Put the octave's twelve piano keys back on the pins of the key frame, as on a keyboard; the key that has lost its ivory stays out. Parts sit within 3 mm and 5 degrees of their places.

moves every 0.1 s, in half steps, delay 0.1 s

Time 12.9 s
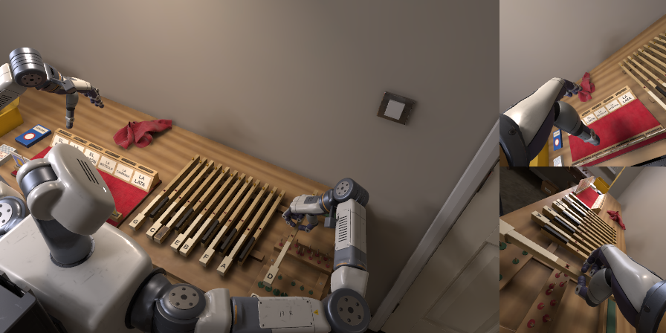C545 R548735428492600497411494546001t518534606i518557608m507544569r490541561l479540556e558699344 L391675479500600500453500412096t515512623i521394624m504394625r487393622l472396602e313675445

hold
hold
hold
R500504500
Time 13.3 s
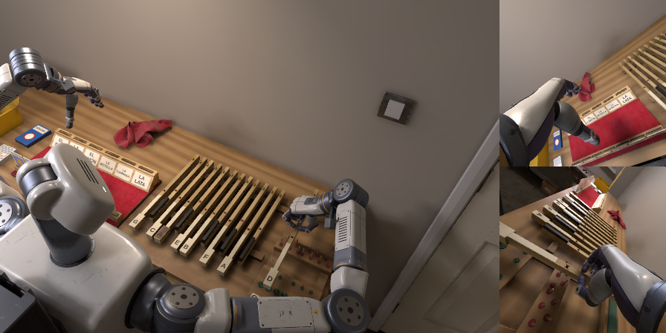C545 R548736428492600497411494546001t518534606i518557608m507544569r490541561l479540556e558699344 L391675479500600500453500412096t515512623i521394624m504394625r487393622l472396602e313675445

R500510500
R500518500
R500522500
R500524500
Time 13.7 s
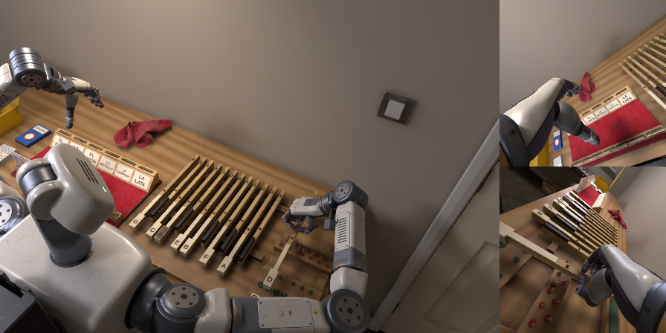C545 R548737428492600497411494546001t518534606i518557608m507544569r490541561l479540556e558700344 L391675479500600500453500412096t515512623i521394624m504394625r487393622l472396602e313675445

R500524500
R500522500
R500520500
R500514500498500500500
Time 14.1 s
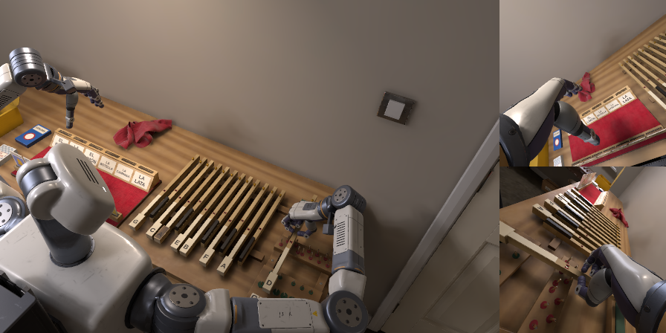C545 R548742428492600497411494546001t518534606i518557608m507544569r490541561l479540556e558702343 L391675479500600500453500412096t515512623i521394624m504394625r487393622l472396602e313675445

R500510500496500502500
hold
R500502500498500500500
hold
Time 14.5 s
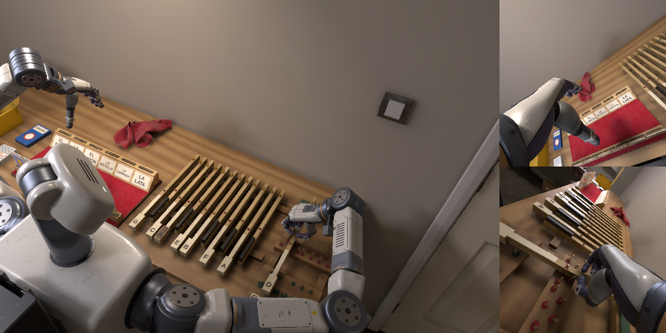C545 R548745428491599495411494546001t518534606i518557608m507544569r490541561l479540556e558703344 L391675480500600500453500412096t515512623i521394624m504394625r487393622l472396602e313675445

hold
Rt500501500
Ri500499500
Rt500499500i500501500
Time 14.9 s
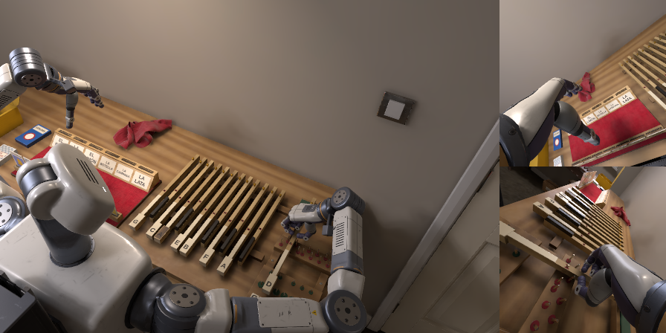C545 R548745428491599494411494546001t518534606i518557608m507544569r490541561l479540556e558703344 L391675479500600500453500412096t515512623i521394624m504394625r487393622l472396602e313675445

Rt500497500i500504500
hold
Rt500499500i499504500m500500502r500500502l500500502
R500498502m500500504
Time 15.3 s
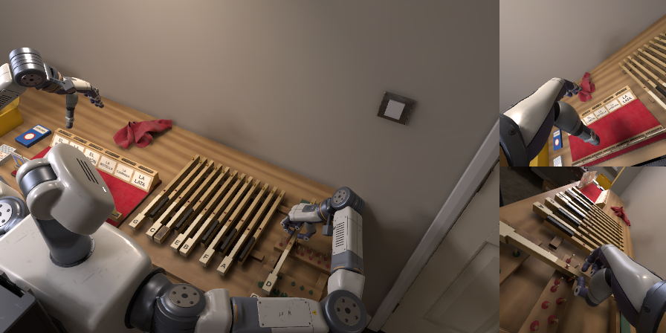C545 R548744428491599495411494546005t518531606i518560608m507544569r490541561l479540556e558703344 L391675479500600500453500412096t515512623i521394624m504394625r487393622l472396602e313675445

R498494502t500501500m500500504r500500502
R493486507r500500502l500500502
R476482521504500498500i500499499m500500502r500500502
R456484541505502493500r500500502
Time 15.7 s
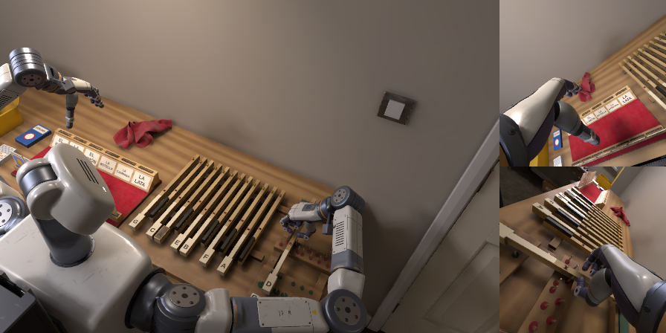C545 R548743428491599495411494546006t518532606i518562608m507544573r490541564l478540558e558702345 L391675479500600500453500412096t515512623i521394624m504394625r487393622l472396602e313675445

R436492559507502491500
R427502568507502491500e491504545
R430518560507502493500e491506541
R439532547506502495500
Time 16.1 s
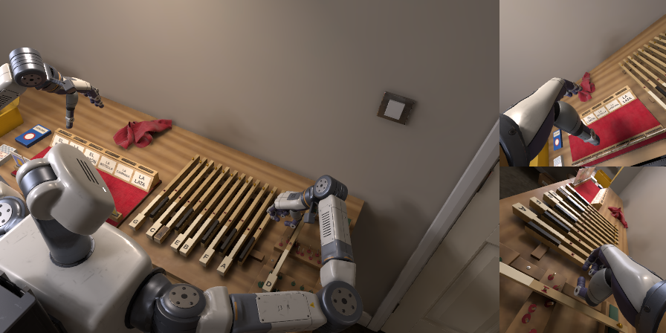C545 R537742439496600499412497547005t518532607i518562608m507543574r490541566l478540559e556703351 L391675479500600500453500412096t515512623i521394624m504394625r487393622l472396602e313675445

R457534529
R476526517
R489512507
hold
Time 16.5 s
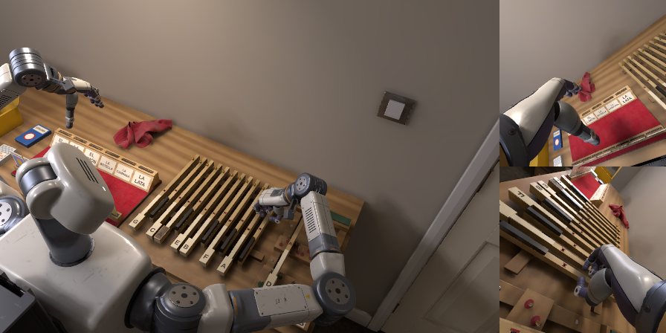C545 R527747446498600501412498547005t518532607i518562608m507543574r490541566l478540559e555705356 L391675480500600500453500412096t515512623i521394624m504394625r487393622l472396602e313675445

hold
hold
R502508498
R502516498
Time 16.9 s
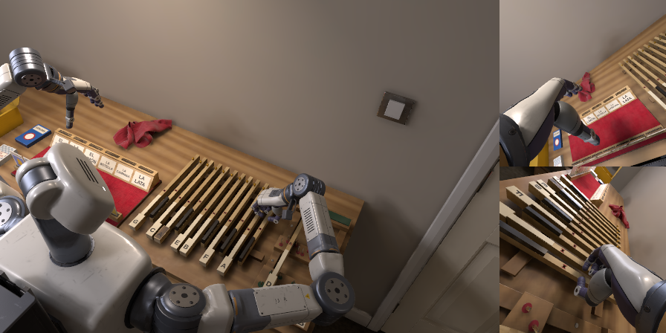C545 R527748446498600501412498547005t518532607i518562608m507543574r490541566l478540559e555706357 L391675479500600500453500412096t515512623i521394624m504394625r487393622l472396602e313675445

R502516500
R500512500
hold
hold
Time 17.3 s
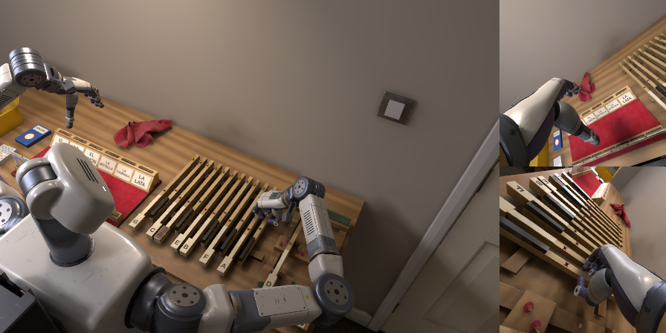C545 R527751446498600501412498547005t518532607i518562607m507543574r490541566l478540559e554707356 L391675479500600500453500412096t515512623i521394624m504394625r487393622l472396602e313675445

hold
Rt500505500i501496501
hold
R500500500500500498500i501495500
Rt500497499i500499499
Rt500499498i500498498m500500499r500500499l501500499
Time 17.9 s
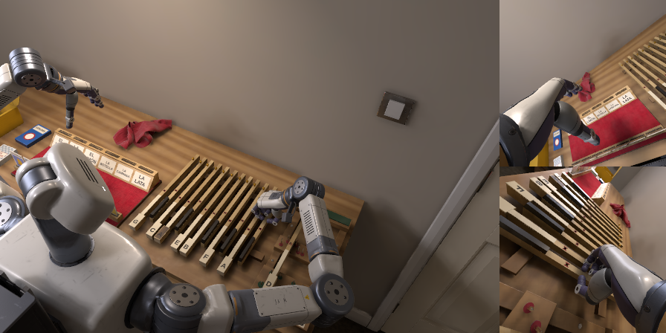C545 R527750446498600501412498547001t518535607i519559609m507544574r490541566l478540559e554707356 L391675479500600500453500412096t515512623i521394624m504394625r487393622l472396602e313675445

Rm500500497r500500497l501500498
Rt500501499i500498499l501500498
R500496500t500501500m500500497r500500497l500500498
R500484500
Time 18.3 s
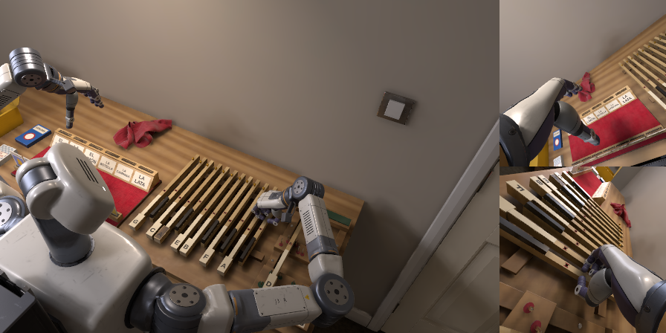C545 R527750446499600501412498547001t518534606i519558607m507544572r490541563l479540557e554707356 L391675479500600500453500412096t515512623i521394624m504394625r487393622l472396602e313675445

R500464500m500500498l500500499
R500446500t500502499
R500438500i500498500
R500448502
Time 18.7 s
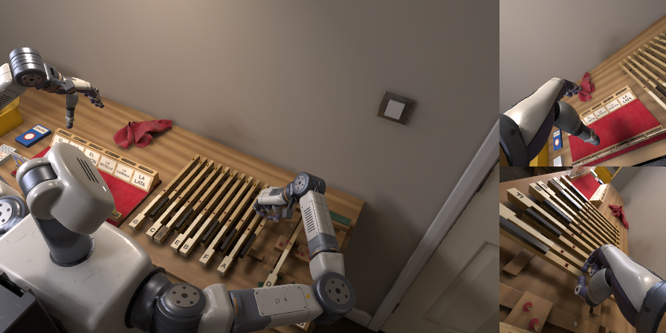C545 R527745446499600501412498547001t518534606i518557607m507544569r490541562l479540556e555705356 L391675480500600500453500412096t515512623i521394624m504394625r487393622l472396602e313675445

R500472500
hold
hold
R500500500
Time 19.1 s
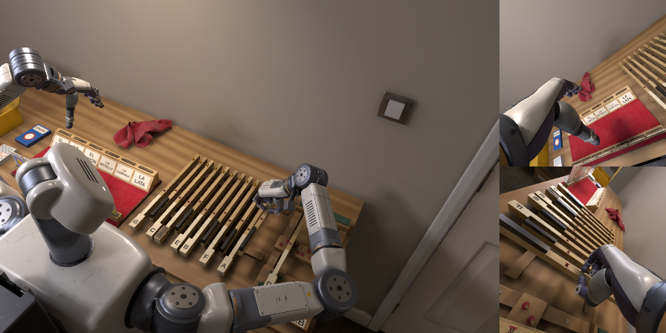C545 R527738446499600501412498547001t518534606i518557608m507544569r490541562l479540556e555702357 L391675480500600500453500412096t515512623i521394624m504394625r487393622l472396602e313675445

R502498500
R511490493
R527482485502498502500
R555476470506498501500e512482464
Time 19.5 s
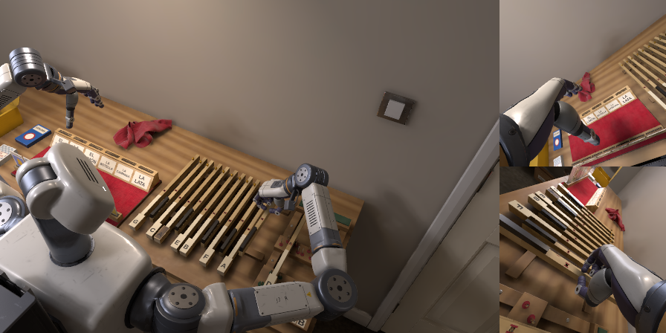C545 R528737445499600501412498547001t518534606i518557608m507544569r490541562l479540556e555702357 L391675480500600500453500412096t515512623i521394624m504394625r487393622l472396602e313675445

R576476457508498501500
R583486453
R574502460502498500500
R549512474
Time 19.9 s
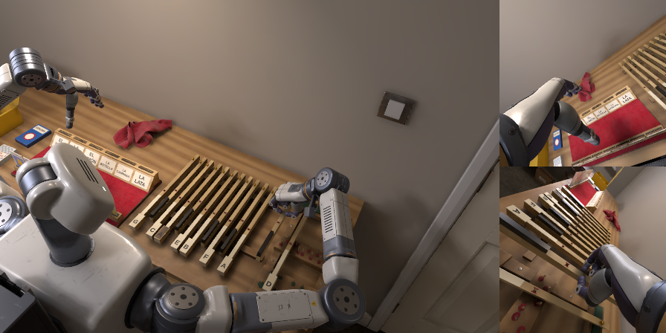C545 R541733438498600505411496546001t518534606i518557608m507544569r490541562l479540556e558699349 L391675479500600500453500412096t515512623i521394624m504394625r487393622l472396602e313675445

R527512487500500500500
R508508495
Ri501497498r500501499
hold
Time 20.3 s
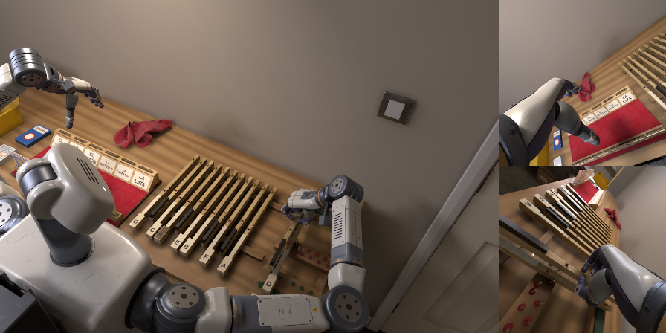C545 R548735435498600506411495546001t518534606i518557608m507544569r490541562l479540556e558700346 L391675480500600500453500412096t515512623i521394624m504394625r487393622l472396602e313675445

hold
R500506500502500498500
R500512500504500498500
R500520500
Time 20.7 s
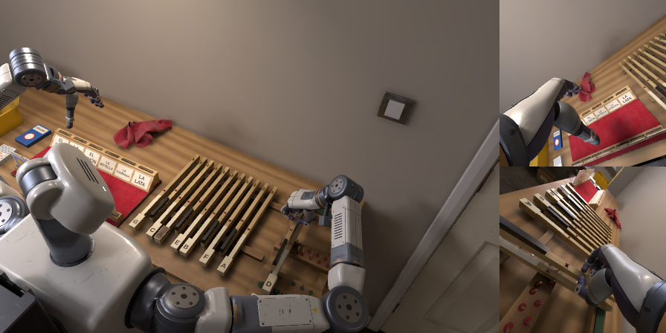C545 R548736435498600506411496546001t518534606i519557608m507544569r490541561l479540556e558700346 L391675480500600500453500412096t515512623i521394624m504394625r487393622l472396602e313675445

R500522500
R500526500
R500524500
R500524500498500500500
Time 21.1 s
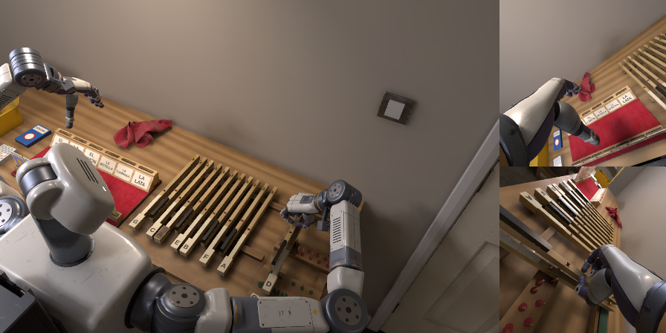C545 R548740435499600507411496546001t518534606i519557608m507544569r490541561l479540556e558702345 L391675480500600500453500412096t515512623i521394624m504394625r487393622l472396602e313675445

R500518500496500502500
R500512500
hold
hold
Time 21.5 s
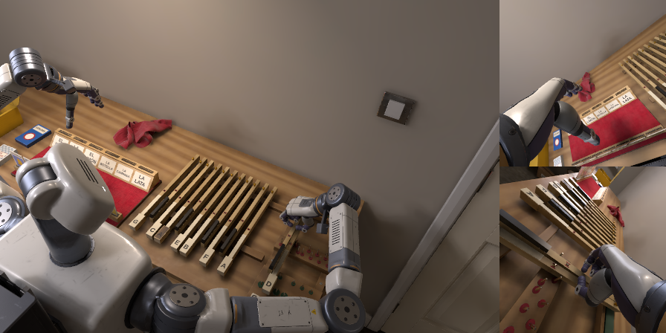C545 R548744435498600505411496546001t518534606i519557608m507544569r490541561l479540556e557703345 L391675479500600500453500412096t515512623i521394624m504394625r487393622l472396602e313675445

hold
Ri500498499
Rt500501500i500499500
Rt500499500i500501500
Rt500497500i500503500
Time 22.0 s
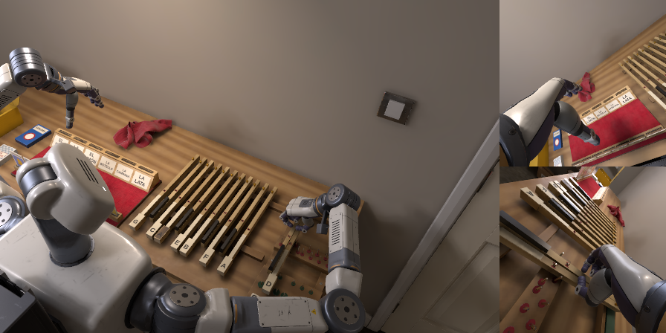C545 R548744435498600505411496546001t518534606i519557608m507544569r490541561l479540556e557703345 L391675479500600500453500412096t515512623i521394624m504394625r487393622l472396602e313675445

Rt500498500i500504500m500500501r500500501l500500501
Ri499503500m500500503r500500502l500500502
R500498500m500500504
R496494502r500500502l500500502
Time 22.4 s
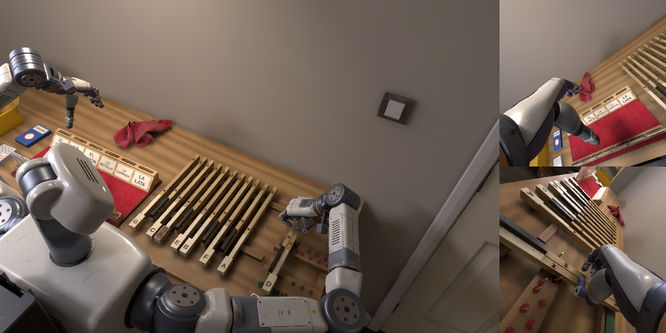C545 R548744435498600505411496546005t518532606i519561608m507543570r490541562l478540557e557703345 L391675479500600500453500412096t515512623i521394624m504394625r487393622l472396602e313675445

R486488504m499500502r500500502
R460486506498500500500
R433490511496502498500m500500501r500499501l501500501e501492508
R406500521496502498500r500499501
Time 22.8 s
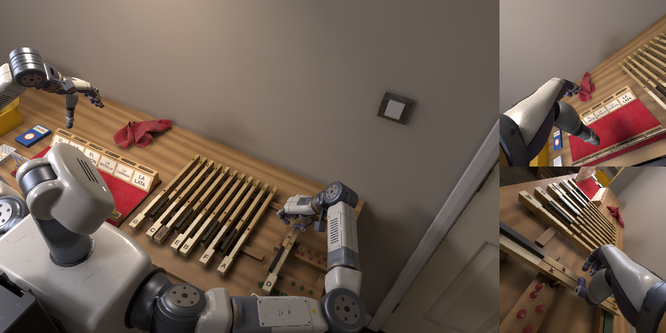C545 R545742435498600505411496546005t518532606i518561608m506543573r490541564l478540559e557703346 L391675479500600500453500412096t515512623i521394624m504394625r487393622l472396602e313675445

R396510528496502500500r500499501
R403524533496500500500
R419532535496500500500r500500501
R443530528
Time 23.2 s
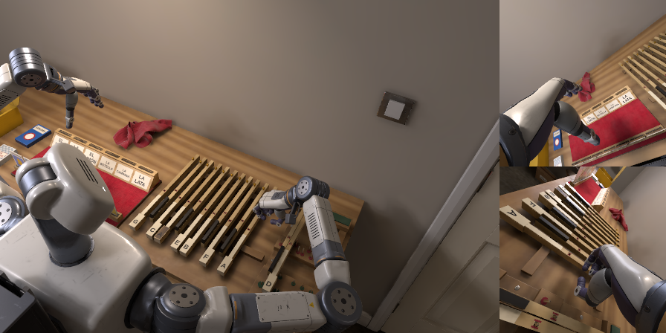C545 R526743440499600502412498547005t518532606i518561608m507543574r490540565l479539559e556704351 L391675479500600500453500412096t515512623i521394624m504394625r487393622l472396602e313675445

R464520518
R485508508
hold
hold
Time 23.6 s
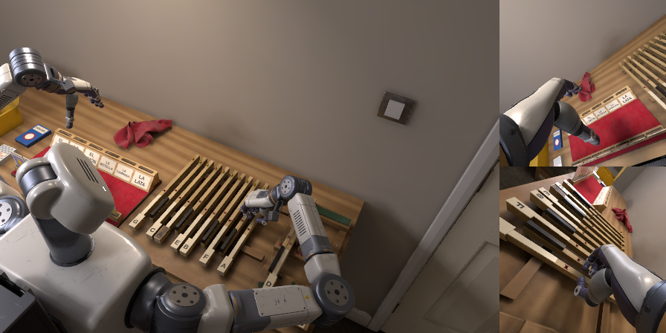C545 R517748444499600501412498547005t518532606i518561608m507543574r490540566l479540559e554707356 L391675480500600500453500412096t515512623i521394624m504394625r487393622l472396602e313675445

hold
R502508500
R502516500
R502516498
R500510500
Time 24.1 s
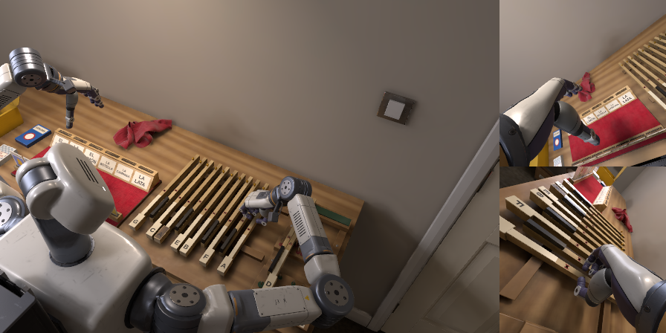C545 R517749444498600501412498547005t518532606i518561608m507543574r490540566l479540559e554707356 L391675479500600500453500412096t515512623i521394624m504394625r487393622l472396602e313675445

R500506500
hold
hold
Rt500505500i501495500
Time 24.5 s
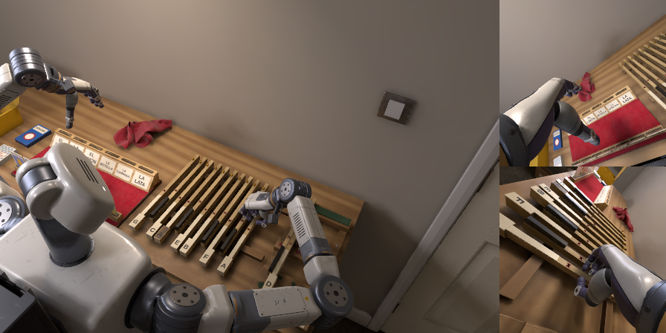C545 R517751444498600501412498547005t518532606i518561608m507543574r490540566l479540559e554708356 L391675479500600500453500412096t515512623i521394624m504394625r487393622l472396602e313675445

hold
Ri501495500
Rt500498500i500499500
Rt500500498i500498498m500500499r500500499l500500499
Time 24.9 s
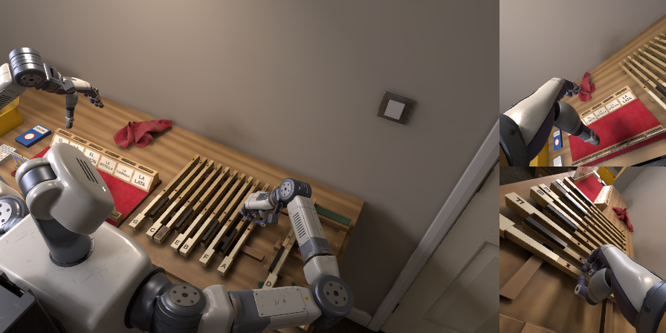C545 R517750444498600501412498547001t518535607i519558609m507543574r490540566l479540559e554708356 L391675479500600500453500412096t515512623i521394624m504394625r487393622l472396602e313675445

Rm500500497r500500497l500500498
Ri500498499l500500497
R500498500t500502500m500500497r500500497
R500492500l500500498
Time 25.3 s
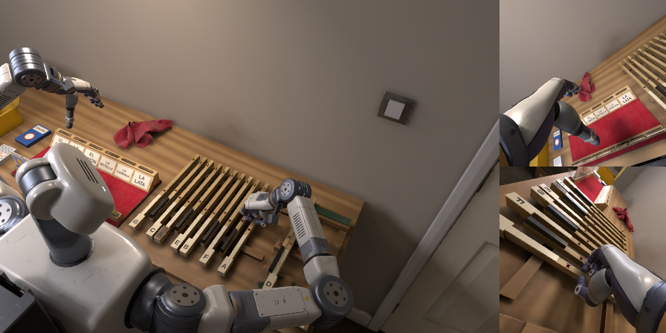C545 R517751444498600501412498547001t518534606i518558607m507543571r490540563l479540557e554708356 L391675479500600500453500412096t515512623i521394624m504394625r487393622l472396602e313675445

R500474500m500500498r499501498e504484502
R500454500t500502499i500498499e506476501
R500440500e506472503
R500440500
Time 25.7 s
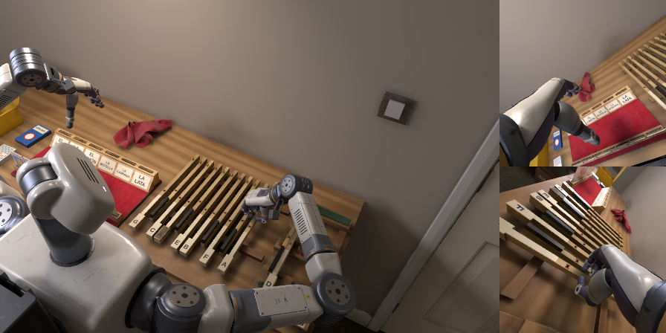C545 R517745444498600501412498547001t518534607i518557608m507543569r490541561l478540555e555706356 L391675480500600500453500412096t515512623i521394624m504394625r487393622l472396602e313675445

R500458500
hold
R500498500
hold
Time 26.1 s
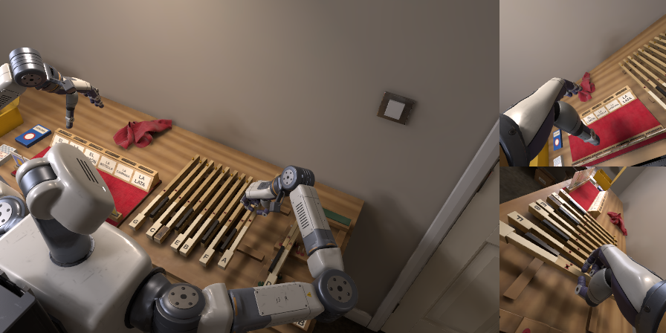C545 R517738444499600501412498547001t518534607i518557608m507543569r490541561l478540555e555702357 L391675479500600500453500412096t515512623i521394624m504394625r487393622l472396602e313675445

hold
R513494492
R530490483498502500500
R559482469496502500500
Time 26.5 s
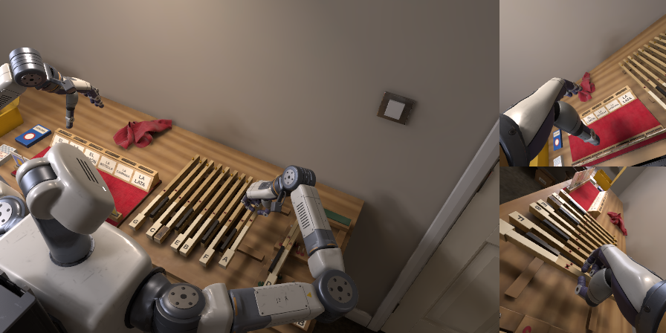C545 R519737443498600501412498547001t518534607i518557608m507543569r490541561l478540555e555702356 L391675480500600500453500412096t515512623i521394624m504394625r487393622l472396602e313675445

R580476457494500501500
R595478449494498501500
R599488447494500501500
R601496447494500501500e508482463
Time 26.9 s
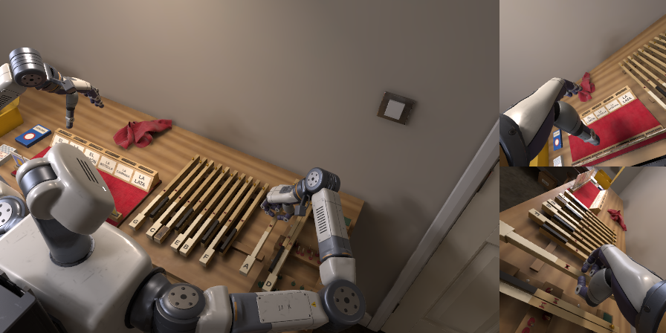C545 R535733435498600497412500547001t518534607i518557608m507543569r490541561l478540555e557700349 L391675479500600500453500412096t515512623i521394624m504394625r487393622l472396602e313675445

R601498447494500501500
R601498447494500499500
R599500447
R589504452
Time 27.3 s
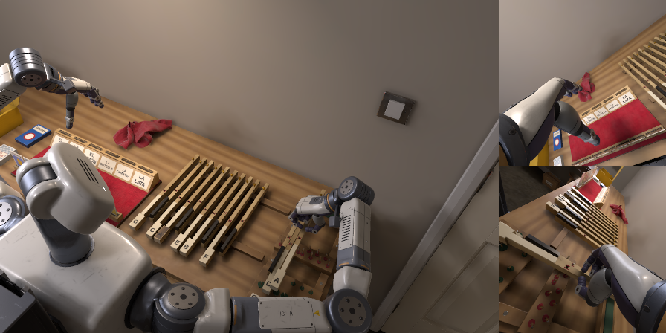C545 R555733424498600494412501547001t518534607i518557608m507543569r490541561l478540555e559697342 L391675479500600500453500412096t515512623i521394624m504394625r487393622l472396602e313675445

R576510459
R549512472
R527512485
hold
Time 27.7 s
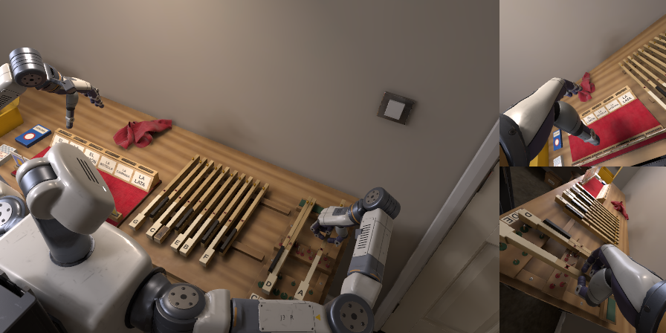C545 R569735417498600494412501547001t518534607i518557608m507543569r490541561l478540555e559697340 L391675479500600500453500412096t515512623i521394624m504394625r487393622l472396602e313675445

hold
hold
hold
hold
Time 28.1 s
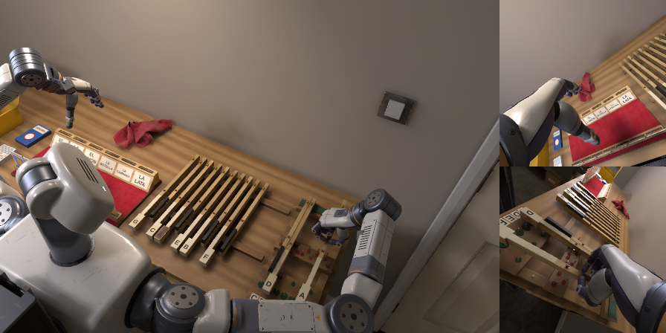C545 R569735416498600493412502547001t518534607i518557608m507543569r490541561l478540555e559697340 L391675479500600500453500412096t515512623i521394624m504394625r487393622l472396602e313675445

R500500502498500502500
R500500502496500502500
R500506502496500502500
R500512500
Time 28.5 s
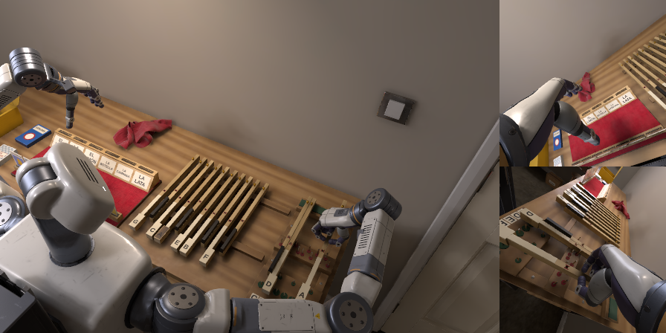C545 R569735417497600492412501547001t518534607i518557608m507543569r490541561l478540555e559697341 L391675479500600500453500412096t515512623i521394624m504394625r487393622l472396602e313675445

R500520498
R500524500
R500526500
R500524500e500500496
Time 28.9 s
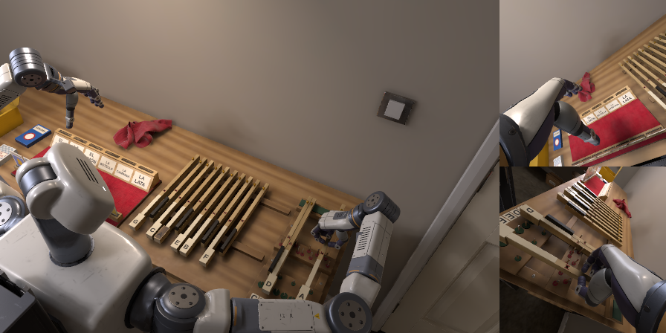C545 R569739416497600491412501547001t518534607i518557608m507543569r490541561l478540555e559698341 L391675479500600500453500412096t515512623i521394624m504394625r487393622l472396602e313675445

R500522500
R500518500498500500500
R500514500496500502500
R500510502496500502500
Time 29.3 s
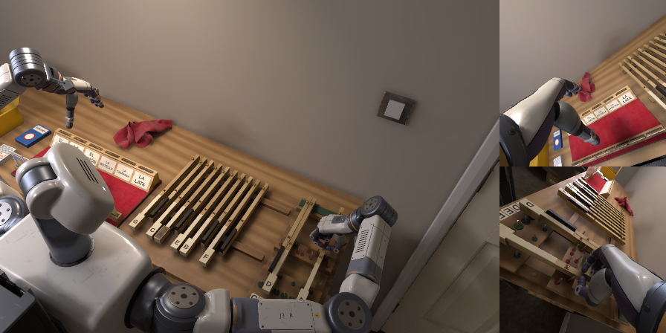C545 R569744416496599490412501547001t518534607i518557608m507543569r490541561l478540555e559699341 L391675479500600500453500412096t515512623i521394624m504394625r487393622l472396602e313675445

hold
hold
hold
Ri500498500
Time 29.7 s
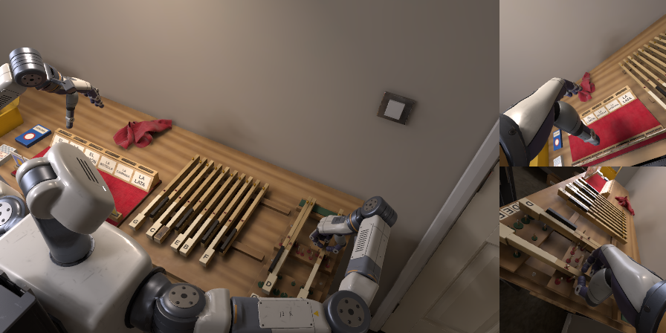C545 R569745417495599489412501547001t518534607i518557608m507543569r490541561l478540555e558699342 L391675479500600500453500412096t515512623i521394624m504394625r487393622l472396602e313675445

Rt500501500i500499500
Rt500499500i500501500
Rt500497500i500503499
hold
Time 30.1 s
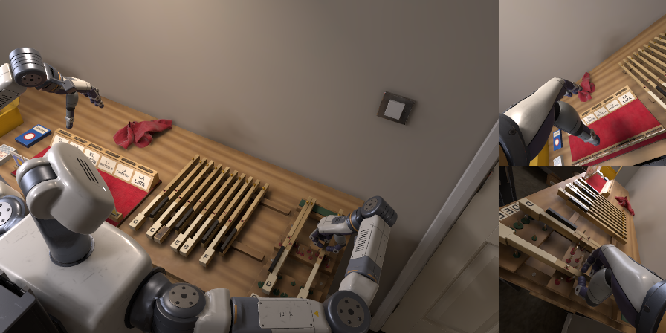C545 R569745417496599489412501547002t518533607i518558608m507543569r490541561l478540555e558699342 L391675479500600500453500412096t515512623i521394624m504394625r487393622l472396602e313675445

Rt500499500i499503500m500500501r500500501l500500501
R500498500m500500503r500500502l500500502
R498492500m500499503l501499502
R492484505m500500502r500500502l501499502
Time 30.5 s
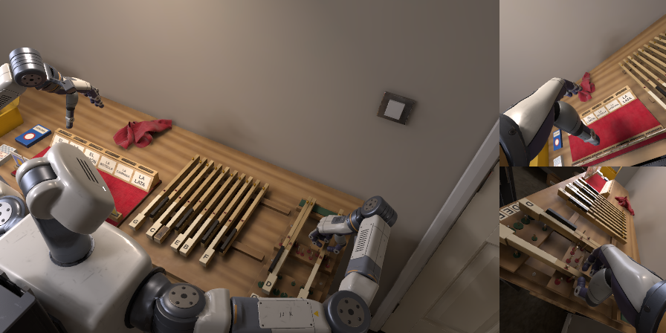C545 R569744417496599489412501547005t518532607i518561608m507543571r490541563l478540557e558699342 L391675479500600500453500412096t515512623i521394624m504394625r487393622l472396602e313675445

R470482521502500500500m500500502r500500502l500500502
R444484540504500500500r500500502l500500502
R422492555506500499500m500500502
R411496564508500497500r500499501
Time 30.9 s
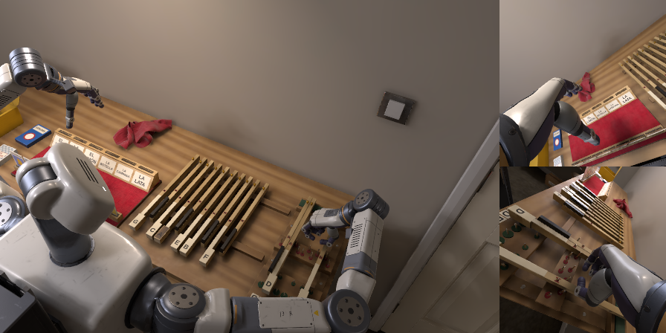C545 R562741422496599491412501547005t518532607i518561608m507543573r490541565l478539559e558699343 L391675479500600500453500412096t515512623i521394624m504394625r487393622l472396602e313675445

R407500567508500499500e495508529
R405500569508500499500e494506535
R405500569508500499500
R405502567508500499500
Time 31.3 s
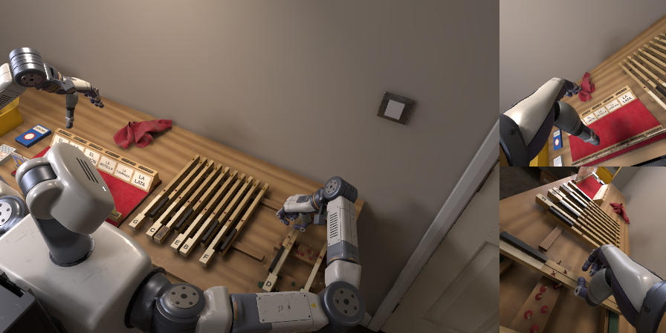C545 R543741435497600496412500547005t518532607i518561608m507543574r490540566l478539560e557701349 L391675479500600500453500412096t515512623i521394624m504394625r487393622l472396602e313675445

R402510563508500499500
R404520559508500499500
R409528552e483516546
R420528545
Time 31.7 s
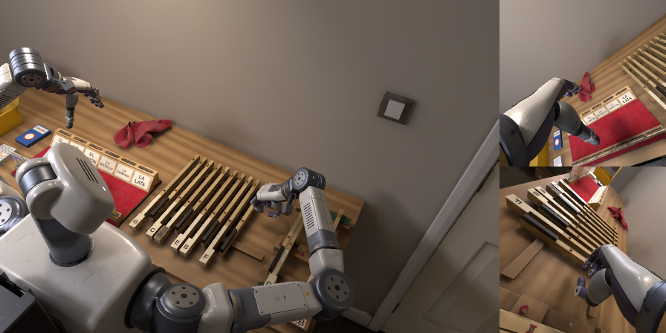C545 R524744448498600501412498547005t518532607i518561608m507543574r490540566l478539560e554704358 L391675479500600500453500412096t515512623i521394624m504394625r487393622l472396602e313675445

R443522532
R466514518m499501500
R485506508
hold
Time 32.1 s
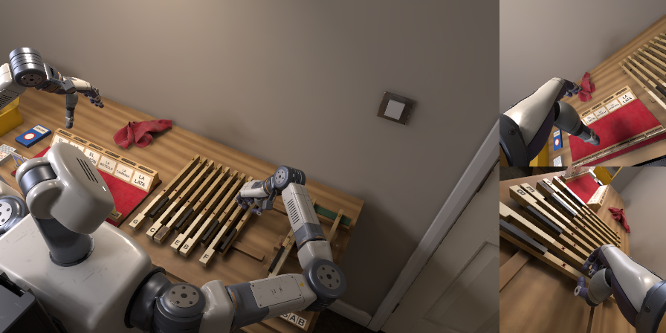C545 R513748454498600501412498547005t518532607i518561608m506543574r490540566l478539560e551707365 L391675480500600500453500412096t515512623i521394624m504394625r487393622l472396602e313675445

hold
R500500500
hold
R500504500
R500514498
R500518498
R502514498
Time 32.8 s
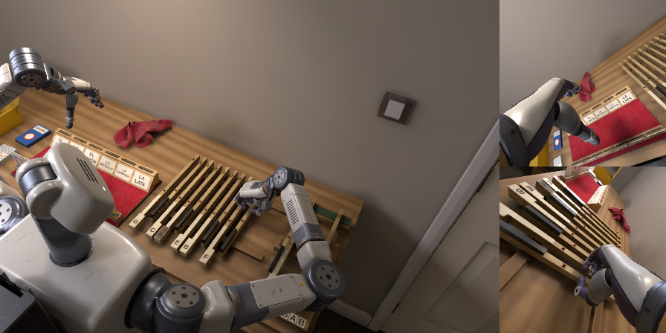C545 R513749454498600501412498547005t518532607i518561608m506544574r490540566l478539560e551707365 L391675479500600500453500412096t515512623i521394624m504394625r487393622l472396602e313675445

R502506500
hold
hold
hold
Rt500505500i501495500
